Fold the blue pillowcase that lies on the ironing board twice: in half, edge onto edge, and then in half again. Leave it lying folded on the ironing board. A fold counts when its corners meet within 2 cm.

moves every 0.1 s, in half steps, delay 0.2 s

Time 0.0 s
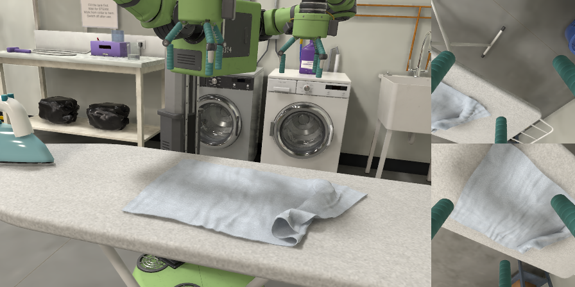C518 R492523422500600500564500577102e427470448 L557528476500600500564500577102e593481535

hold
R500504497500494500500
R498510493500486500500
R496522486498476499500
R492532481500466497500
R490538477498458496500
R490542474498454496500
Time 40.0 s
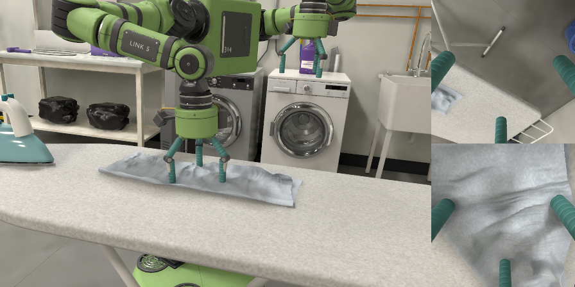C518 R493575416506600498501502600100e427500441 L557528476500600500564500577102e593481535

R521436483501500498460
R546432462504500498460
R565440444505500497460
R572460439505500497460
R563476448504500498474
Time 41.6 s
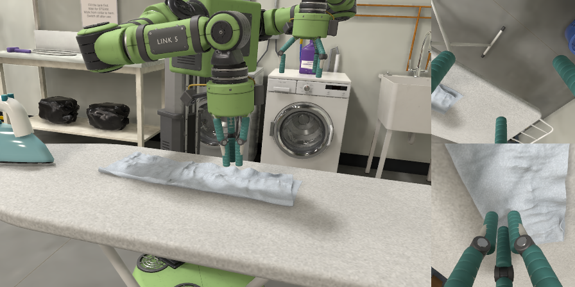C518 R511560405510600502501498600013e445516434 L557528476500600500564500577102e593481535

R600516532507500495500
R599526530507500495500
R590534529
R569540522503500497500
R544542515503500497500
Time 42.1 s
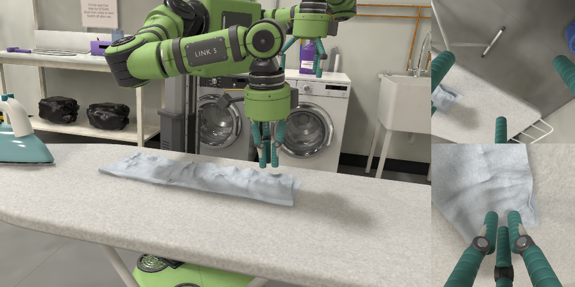C518 R531564411512599506501493600013e462523432 L557528476500600500564500577102e592481535

R521538506
R507530503
R500520500
R502514501
R507508501
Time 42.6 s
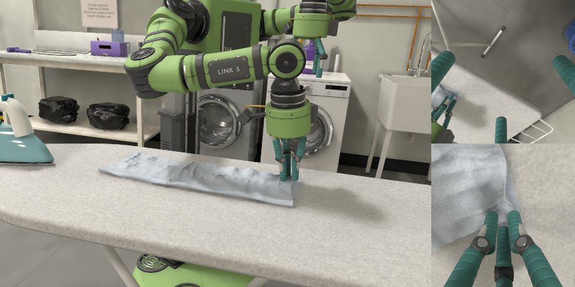C518 R539571413513599508501492600013e466526433 L557528476500600500564500577102e593481535

R512504502
R516504503
R519504502
R520504503
R520504503
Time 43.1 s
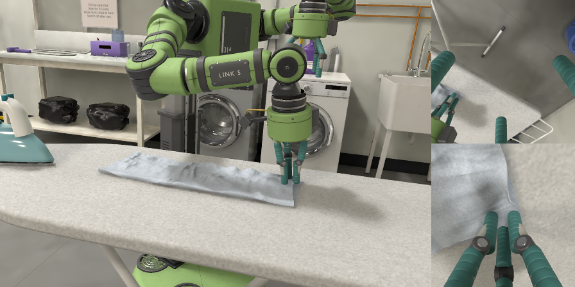C518 R540572414514599508501492600013e468527433 L557528476500600500564500577102e593481535

hold
R509500502
R504488501
R503472500500500500504
R499454494500506503500
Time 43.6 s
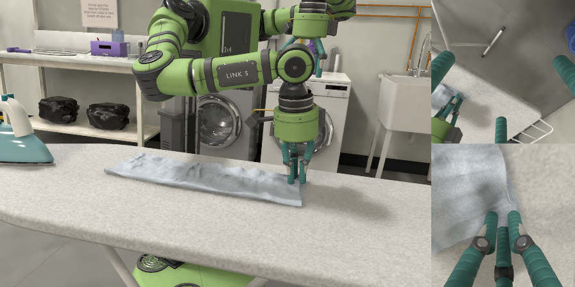C518 R543572414513599508501492600013e471527433 L557528476500600500564500577102e593481535

R496444489502512507511
R494450482503522512500
R493460477503530515507
R494474472502534520500e533470493
R494482472502534520503e532466492
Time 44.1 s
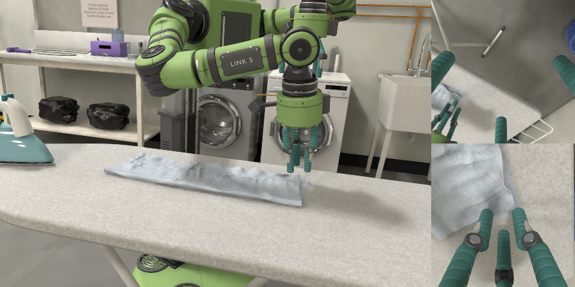C518 R543563412510599508509491599027e474523432 L557528476500600500564500577102e592481535

R494488475502530517500e526466493
R495490481500524513500e519474495
R496494486499516507500
R498498493499508504500
hold
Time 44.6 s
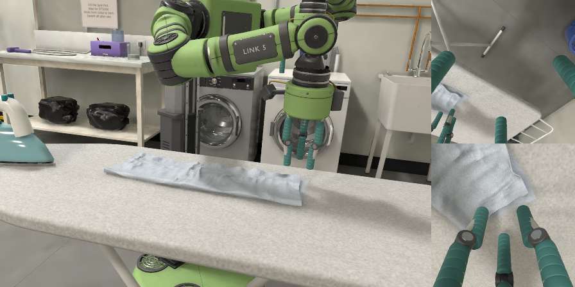C518 R541560407500600508531492595035e479517430 L557528476500600500564500577102e592481535

hold
hold
R486502512500496497485
R470506525499490494479
R449516538498484493500
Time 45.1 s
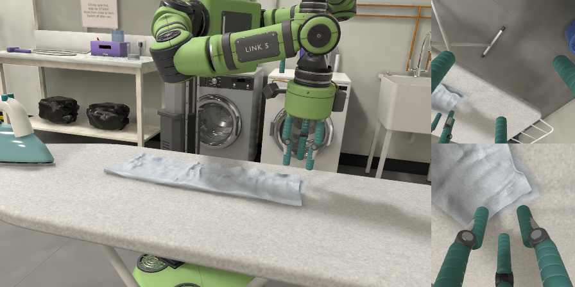C518 R541560407499600508533493594035e479517430 L557528476500600500564500577102e593481535

R436524551499480492492
R428534558498478490500
R432542556499480492500
R449548544499484494500
R467548528501490496500
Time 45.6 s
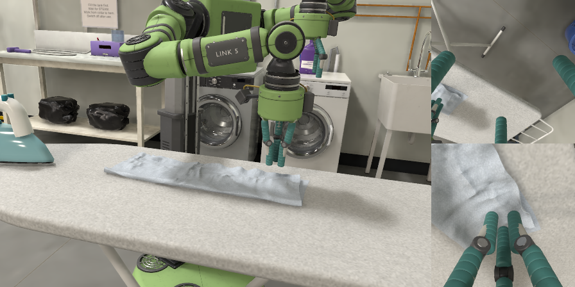C518 R529565417504600506520493598013e460520431 L557528476500600500564500577102e593481535

R484538513
R493528505
R499518502
R502510501
R509504505500500503500
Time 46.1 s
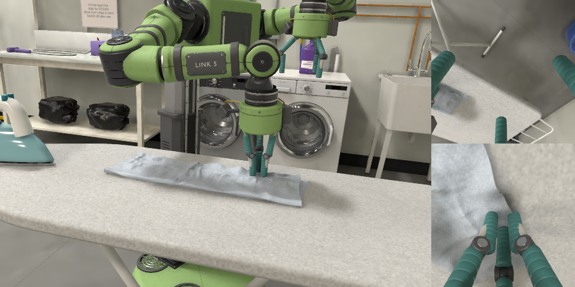C518 R524572420506600506515493599013e453521433 L557528476500600500564500577102e593481535

R519504508501500506522
R530504511
R534506512500498503540
R531510512500500503527
R528514513500500503525
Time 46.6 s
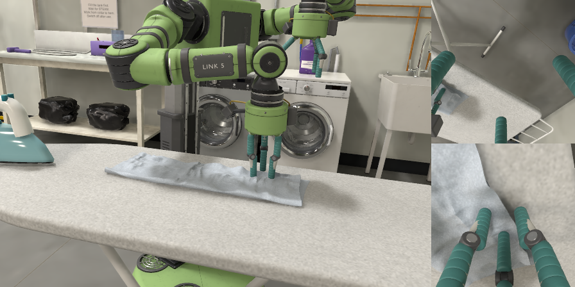C518 R528572422504600506515493599053e458523432 L557528476500600500564500577102e593481535

R531518512
R531522512502500501533
R524518509
R513510506
R504490501
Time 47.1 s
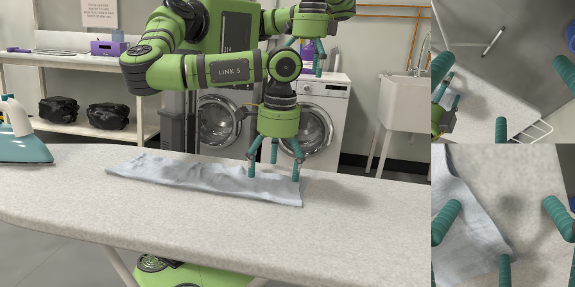C518 R534575424502600506515493599101e465525432 L557528476500600500564500577102e593481535

R504476501501500498487
R509454489501504498500
R517436473502508501460
R531432445502518504467
R546438424502524507463
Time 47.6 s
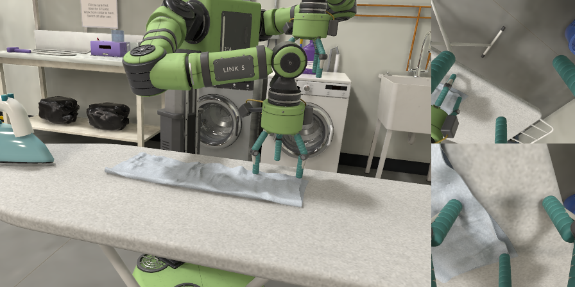C518 R536569423502600507517493598073e467524432 L557528476500600500564500577102e593481535

R549454419502526507500
R543470430502522507500
R526484454499516504500
hold
hold
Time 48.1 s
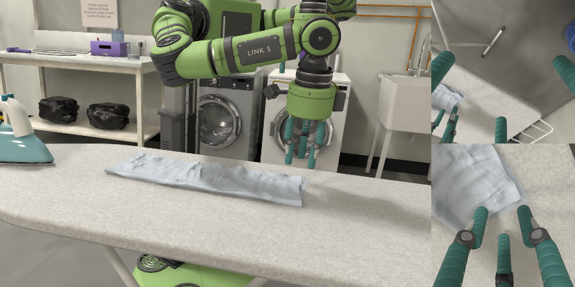C518 R544560408499600509533492594036e482518431 L557528475500600500564500577102e592481535

hold
R501500498
hold
hold
R498524506500502500503
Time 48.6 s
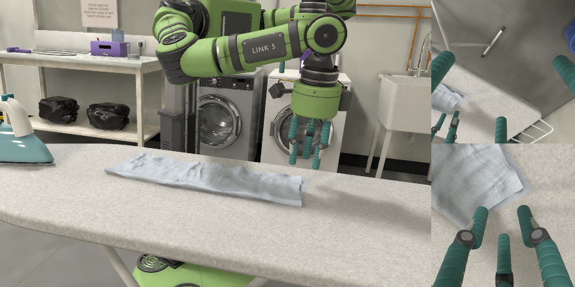C518 R545560407499600508534493594036e483518431 L557528476500600500564500577102e593481535

R494548511500506500500
R493562512e482522503
R495560509500506500500
R498546506
R500532503
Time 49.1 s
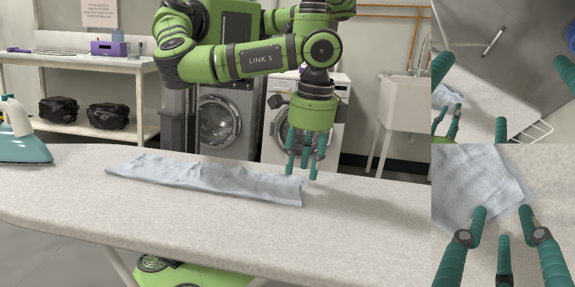C518 R544568409499600508537493593039e481521432 L557528476500600500564500577102e593481535

R499522502
R500516500500500500492
R496510499
R491506498502500501490
R487506500502500504490
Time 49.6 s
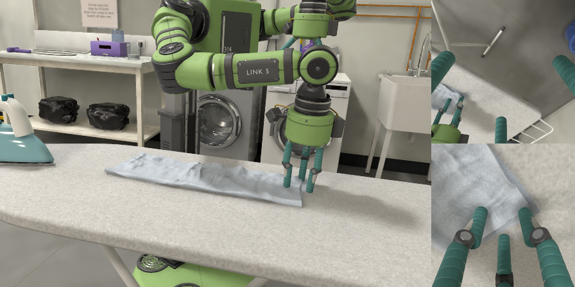C518 R544573409499600508538493592031e480523432 L557528476500600500564500577102e593481535

R486506499502500504490
R483508499503500505490
R478510498503500505491
R483510499503500505494
R487506497
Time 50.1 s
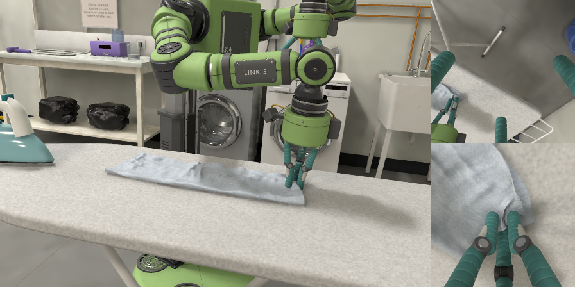C518 R541573409496600509538493592008e479523432 L557528476500600500564500577102e593481535

R488496498
R483480502
R471454507
R457432512e454466487
R438420517500500500490e432456486
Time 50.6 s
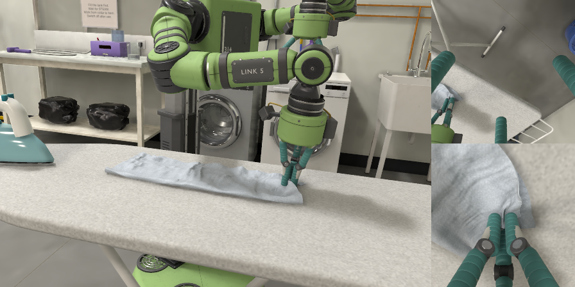C518 R537570409495599510538493592005e477522431 L557528475500600500564500577102e593481535

R427424521e423448487
R441448516
hold
R489492504
hold
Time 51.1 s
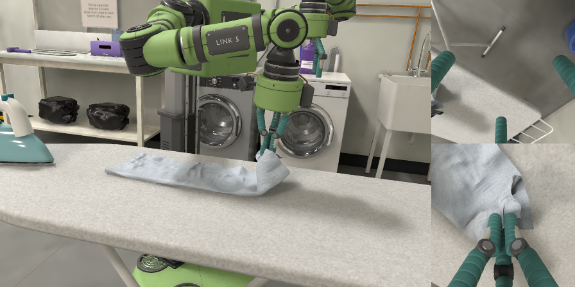C518 R526557412495599509538493592005e464514429 L556528476500600500564500577102e593481535

hold
hold
hold
R500500500
R500500500
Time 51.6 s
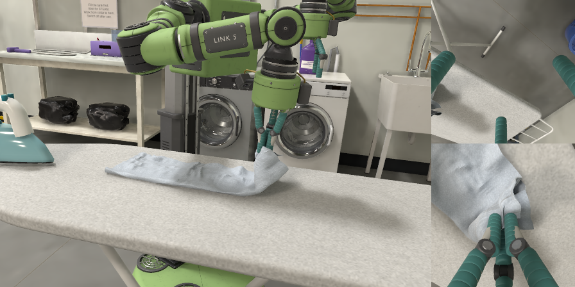C518 R526557413495599510538493592005e464514429 L557528476500600500564500577102e592481535

hold
hold
hold
R481482505
R461464510e460478502
R434444519e432462505
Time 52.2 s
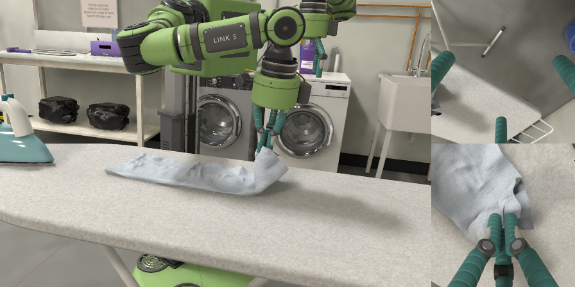C518 R526557413495599510538493592005e463513429 L557528476500600500564500577102e592481535

R410438526e414456511
R393444532e396458521
R383458534502502501500e387458532
R379484536
R376508536
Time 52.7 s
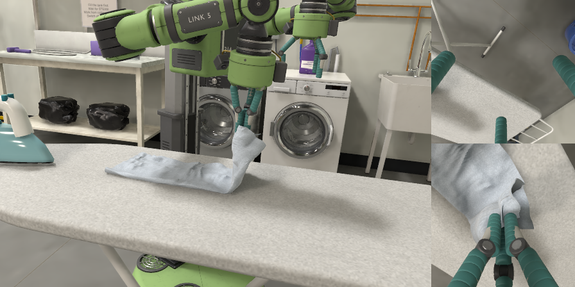C518 R510546417495599509538493592005e445505432 L557528476500600500564500577102e593481535

R379532536
R384548535
R391564533
R397572530
R401580528499502502500
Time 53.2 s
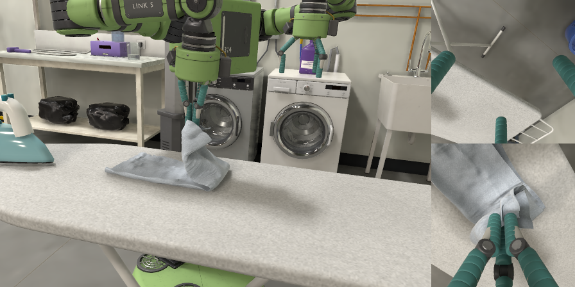C518 R485550424495599510539493592005e421494446 L557528476500600500564500577102e593481535

R405582526
R419574525
R434562519
R453544514
R467532509
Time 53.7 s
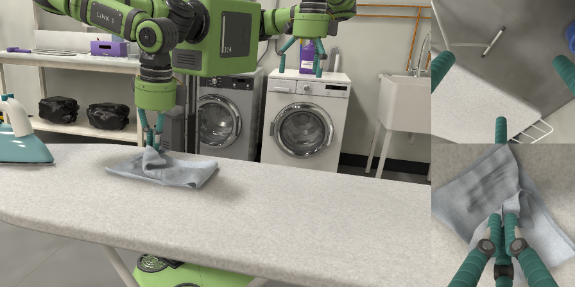C518 R465567430494599509540494592005e411485458 L557528476500600500564500577102e593481535

R481518505
R489508504500500500510
R491502505502500501509
R489498504500500500517
R483486505
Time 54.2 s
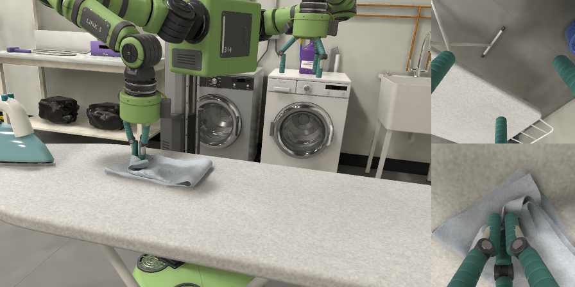C518 R460572432494599509540494592015e410483460 L557528476500600500564500577102e593481535

R484470507500502500511
R501438506500506500500e487488526
R524418502500516497490e491496518
R552446496498526496500
R568494495499534494496
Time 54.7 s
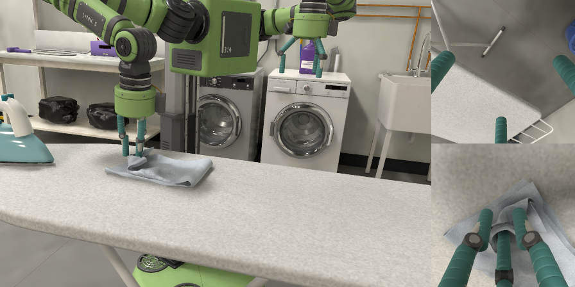C518 R458565433495599509542494591023e408481464 L557528476500600500564500577102e593481535

R559546496499528494500
R539572496500520497500
R517568498
R506548502
R496522512498502496500
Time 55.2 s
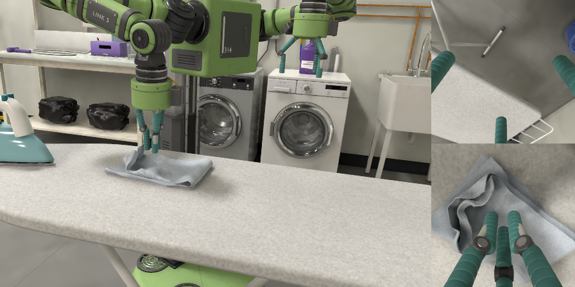C518 R468568432499600509557493582013e412485457 L557528475500600500564500577102e592481535

R491508521497500495523
R486502530497500495500
R484504533498500496540
R485508534500500497536
R487512528498500499537
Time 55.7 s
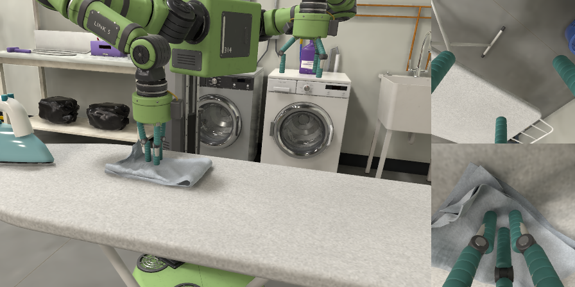C518 R467572435502600507558493581033e410483460 L557528476500600500564500577102e592481535

R491500521
R493486512
R492462504e484490526
R487442500500500500504
R470424496497500500500
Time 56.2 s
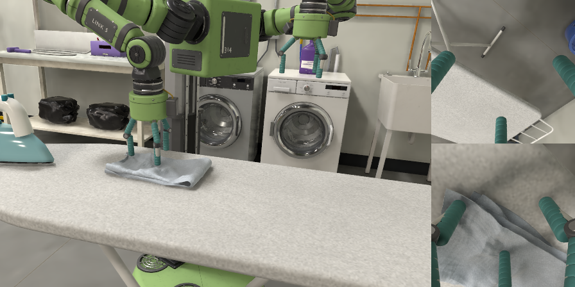C518 R465572440503600506558493581082e408480464 L557528476500600500564500577102e592481535

R449414493496500502506
R426414490495500503500
R413424487493500502503
R415442488493500502500
R426458490493500502500
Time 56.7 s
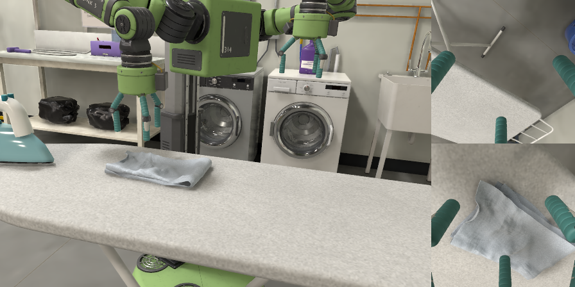C518 R456556438501600504558496581095e403473480 L557528476500600500564500577102e593481535

R452476492
hold
hold
hold
hold
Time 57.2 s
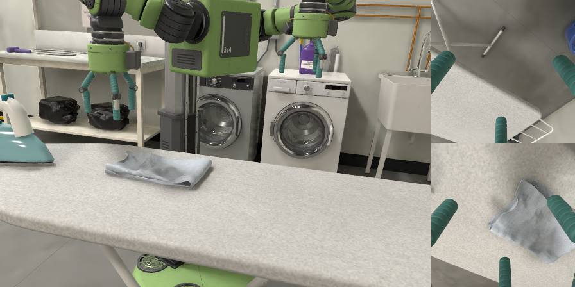C518 R444549437501600500558500581096e402471489 L557528476500600500564500577102e593481535

R518508507502498501497
R538516513501496498493e502512476
R566528520503492497500
R585540525504490495496
R593550528505490494500
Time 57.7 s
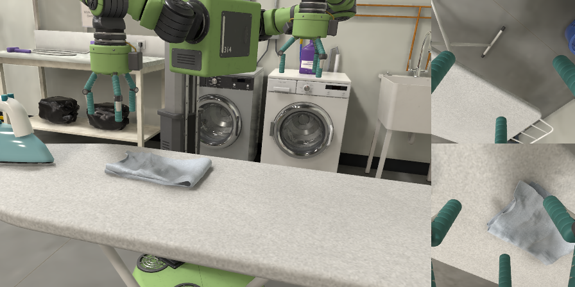C518 R448550438501600501557499582089e402472485 L557528476500600500564500577102e593481535

R594558529505490494497
R586568528505490494500
R575574524504490495500
R555570518
R534560512501496496500
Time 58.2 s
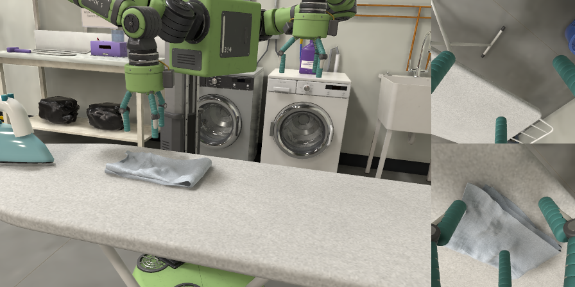C518 R466562443504600504551495586081e407478468 L557528476500600500564500577102e593481535

R515546507
R503534503
R500522500500500500500
R501516498
R504512501500496500500
